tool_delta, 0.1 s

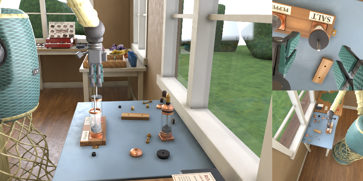R -176 294 1072, 1 100 0, -3 0 100, 70. Base. Camera 1310, 0 30 95, 100 -1 0

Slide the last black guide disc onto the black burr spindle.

R486486478500500498500 B500500500
